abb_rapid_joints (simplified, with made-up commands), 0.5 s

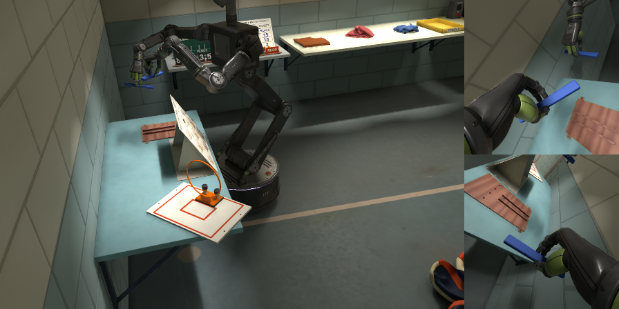R joints 79 72 -85 95 109 -46 -50, 516 -323 903, 21 -1 -98, 50 86 10, 15, tips 15 31 124, 22 61 125, 6 61 125, -10 43 56, -22 41 51. L joints 66 14 -38 95 58 -84 -6, 542 -16 1052, 22 -12 -97, -48 85 -21, 15, tips 15 -31 124, 24 -61 125, 5 -61 125, -10 -42 56, -22 -42 51. Torso joints 381. Base. Camera 1326 1914 1724, -47 -72 -51, -82 57 -6
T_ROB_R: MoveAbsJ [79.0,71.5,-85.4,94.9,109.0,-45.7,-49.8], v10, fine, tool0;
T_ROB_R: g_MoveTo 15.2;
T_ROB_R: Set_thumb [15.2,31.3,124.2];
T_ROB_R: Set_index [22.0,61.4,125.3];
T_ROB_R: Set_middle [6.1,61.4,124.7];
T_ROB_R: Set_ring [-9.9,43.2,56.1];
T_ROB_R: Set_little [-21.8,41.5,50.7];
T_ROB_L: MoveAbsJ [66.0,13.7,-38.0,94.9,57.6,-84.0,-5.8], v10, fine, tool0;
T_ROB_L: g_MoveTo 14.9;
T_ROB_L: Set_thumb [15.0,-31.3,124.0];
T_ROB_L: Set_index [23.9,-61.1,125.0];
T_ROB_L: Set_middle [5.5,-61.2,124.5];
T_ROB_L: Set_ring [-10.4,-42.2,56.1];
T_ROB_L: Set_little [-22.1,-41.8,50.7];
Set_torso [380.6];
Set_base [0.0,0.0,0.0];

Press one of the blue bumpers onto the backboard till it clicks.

T_ROB_R: MoveAbsJ [79.3,71.1,-85.5,94.8,108.5,-45.7,-49.2], v80, fine, tool0;
T_ROB_R: g_MoveTo 0.2;
T_ROB_R: Set_thumb [19.2,58.6,113.9];
T_ROB_R: Set_index [20.3,44.3,118.4];
T_ROB_R: Set_middle [5.6,49.6,119.2];
T_ROB_R: Set_ring [-10.0,43.5,56.0];
T_ROB_R: Set_little [-21.1,40.7,51.4];
T_ROB_L: MoveAbsJ [65.8,14.0,-37.8,94.7,57.8,-83.8,-6.2], v80, fine, tool0;
T_ROB_L: g_MoveTo 0.5;
T_ROB_L: Set_thumb [17.0,-58.3,113.0];
T_ROB_L: Set_index [21.7,-48.0,120.3];
T_ROB_L: Set_middle [5.1,-48.7,118.7];
T_ROB_L: Set_ring [-10.6,-42.4,56.0];
T_ROB_L: Set_little [-21.5,-41.4,50.9];
Set_base [15.5,20.3,1.2];
